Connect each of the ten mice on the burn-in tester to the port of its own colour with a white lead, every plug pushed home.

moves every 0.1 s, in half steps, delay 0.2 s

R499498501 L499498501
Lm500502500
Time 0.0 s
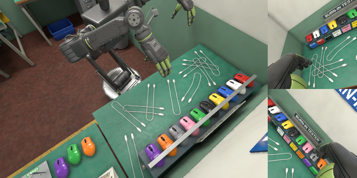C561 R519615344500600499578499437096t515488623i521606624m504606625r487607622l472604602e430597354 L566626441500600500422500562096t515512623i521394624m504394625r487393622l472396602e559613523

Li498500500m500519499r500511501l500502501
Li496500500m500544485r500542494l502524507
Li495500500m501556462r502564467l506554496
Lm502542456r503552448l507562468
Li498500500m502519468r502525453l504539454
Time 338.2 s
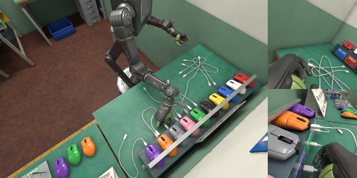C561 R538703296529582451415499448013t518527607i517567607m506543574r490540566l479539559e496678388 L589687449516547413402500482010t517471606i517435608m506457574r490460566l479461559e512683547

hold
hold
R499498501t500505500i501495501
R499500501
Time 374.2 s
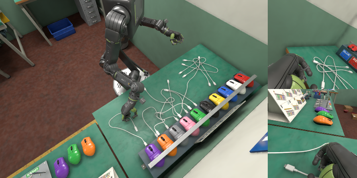C561 R485704307522586455411500455010t517529606i518565608m507543574r490541566l479539560e448683396 L580688454525547415404500472010t517471606i517435608m506457574r490460566l479461559e493683542

B509512485
hold
hold
hold
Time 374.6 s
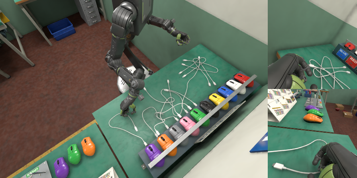C561 R482705314517586453407499464010t517529606i518565608m507543574r490541566l479539560e454683407 L591688451516547413402499481010t517471606i517435608m506457574r490460566l479461559e512683547

hold
hold
hold
hold
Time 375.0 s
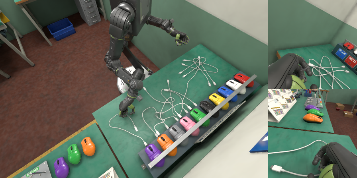C561 R481705313518586453407500464010t517529606i518565608m507543574r490541566l479539560e453683406 L589687450517547413402500481010t517471606i517435608m506457574r490460566l479461559e511683547

hold
R512486484500498500500
R528472466500496500500
R543462450500494500500
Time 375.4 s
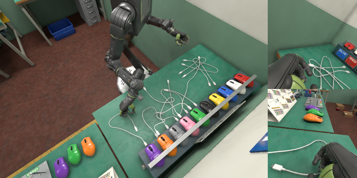C561 R481705313518587453407500464010t517529606i518565608m507543574r490541566l479539560e453683406 L589687450517547413402500481010t517471606i517435608m506457574r490460566l479461559e512683547

R549464442500494500500
R539492454500494500500e527490452
R525524472e513494477
R512534489
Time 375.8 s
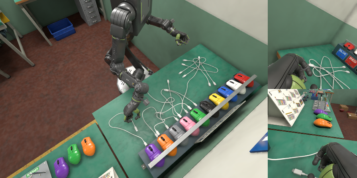C561 R491698302520586454408500460010t517529606i518565608m507543574r490541566l479539560e461682395 L589687450517547413402500481010t517471606i517435608m506457574r490460566l479461559e512683547

R503530500500500500500
R500518503
hold
hold
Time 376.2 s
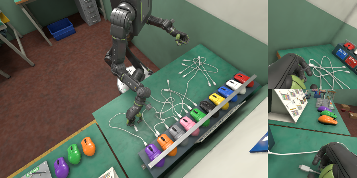C561 R493705299520587455409500459010t517529606i518565608m507543574r490541566l479539560e463681393 L589687450517547413402500481010t517471606i517435608m506457574r490460566l479461559e512683547

R500506492500498500500t500498500i500502500
R496516483500496500500
R495522482
R496522486500498500500
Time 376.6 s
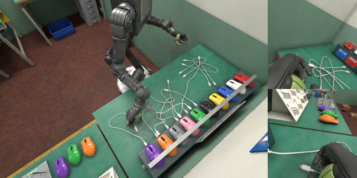C561 R492707298521587455409500458011t517528606i518566608m507543574r490541566l479539560e463681393 L589687450517547413402500481010t517471606i517435608m506457574r490460566l479461559e512683547

R500518494
R500514500
R501510501
hold
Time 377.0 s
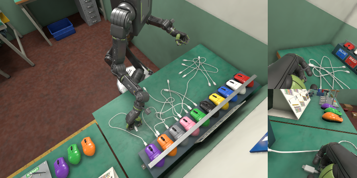C561 R492712295522587455410500457013t517527606i518567608m506543574r490541566l479539560e463681392 L589687450517547413402500481010t517471606i517435608m506457574r490460566l479461559e512683547

hold
Rt500505500i500495500
hold
hold
Ri501496500
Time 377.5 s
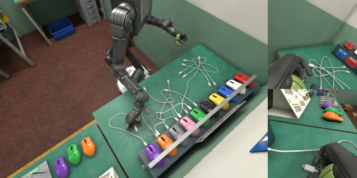C561 R492712295522587455410500457012t518528606i518566607m506543574r490541566l479539560e463681392 L589687450517547413402500481010t517471606i517435608m506457574r490460566l479461559e512683547

Ri501496501
Rt499502501i500496501
R500502503t499503501i500496501
Ri500495500
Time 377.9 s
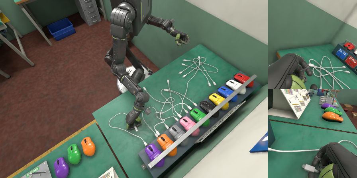C561 R492712295521587455410500457005t518532606i519560607m507543574r490541566l479539560e463681392 L589687450517547413402500481010t517471606i517435608m506457574r490460566l479461559e512683547

R500504503500500500500t500501499i500498499
Rt500506496i501493496m500500498r500500498l500500498
Rt501512493i502489493m500500497r500500497
Rt501513493i502488493m500500497l501500497
Rt502514493i503487492m500500497r500500497
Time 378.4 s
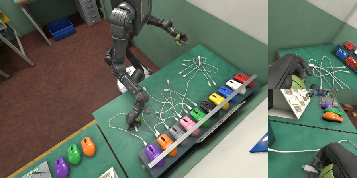C561 R492712295522586454410500457003t518533607i518558608m507543574r490541566l479539560e463681392 L589687450517547413402500481010t517471606i517435608m506457574r490460566l479461559e512683547

Rt501514493m500500497r500500497l501501498
Rm500500497l500500498
Rm500500497r500500497l500500498
hold
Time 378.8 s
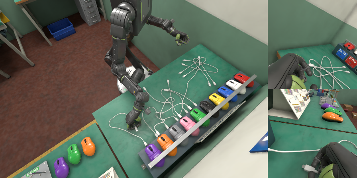C561 R492712295521586454410500457002t518534606i518558608m507544570r490540562l479540556e463681392 L589687450517547413402500481010t517471606i517435608m506457574r490460566l479461559e512683547

R502500504m500500497r500501497l500501498
R503488503
R504474504m500500497r500501498l500501498
R514452515499498499500t501510495i502490495m500501498r500501498l500501498e496498496
